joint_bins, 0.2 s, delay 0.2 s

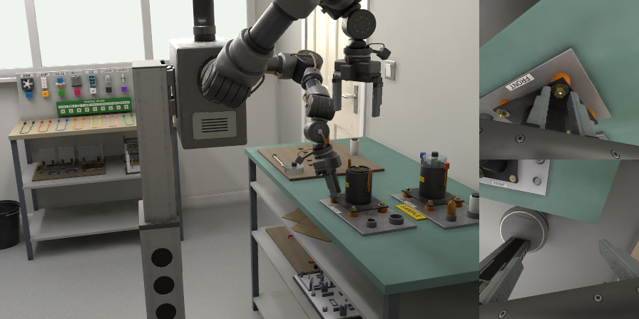R joints -28 139 49 131 -65 36 141, 389 -300 392, 0 0 -100, 50 -87 0, 110. L joints 86 12 -118 109 -52 -29 -38, 464 44 49, 25 -21 -94, 63 78 0, 26. Torso joints 833. Base. Camera -136 -1605 666, 16 95 -28, 98 -18 -3

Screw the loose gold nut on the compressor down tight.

128 128 128 128 128 128 129 255 128 115 126 121 110 132 188 20 128 128 128 128
